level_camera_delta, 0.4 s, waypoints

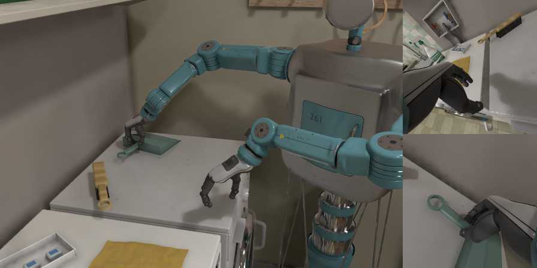R -257 624 1327, 0 100 0, -88 0 48, 18, tips 16 28 124, 22 61 125, 5 62 125. L 50 560 854, -6 99 15, 93 0 36, 54, tips 15 -12 124, 21 -81 125, 4 -81 125. Camera 665, 0 40 92, 100 0 0

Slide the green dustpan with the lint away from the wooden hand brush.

R497500506500502501485t503525491i498485494m500492497 L500500500500500500499t500500500i500501500m500500500
